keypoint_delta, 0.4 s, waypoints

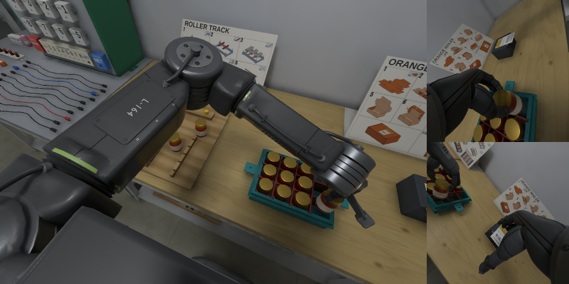R 505 344 41, 0 100 0, 14 0 99, 81, tips 13 -10 103, 18 89 104, 3 90 105, -11 90 102, -24 88 86. L 300 446 180, 0 100 0, -93 0 -37, 33, tips 13 -14 105, 20 -60 105, 5 -61 106, -9 -36 47, -18 -35 42. Base. Head 23 52. Camera 587, 0 79 61, 100 0 0

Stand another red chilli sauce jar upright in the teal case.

R500500500 L500507499514499507488499497t502478495i499510497m500511497r500500500l500500500 B500500500
